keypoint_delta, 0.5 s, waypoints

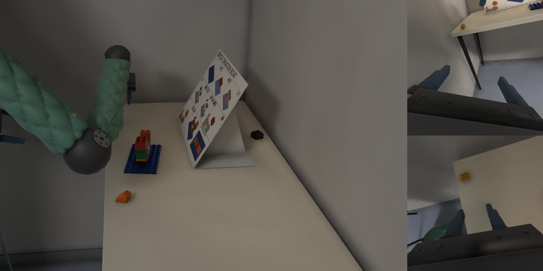R -280 607 1692, -6 87 48, 99 0 13, 50. L -623 700 1631, 84 37 40, 22 43 -87, 110. Base. Camera 1471, 1 40 92, 100 -3 0

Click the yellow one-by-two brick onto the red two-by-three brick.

R470523597497499498496499503 L500500501499500499499501499 B500500500
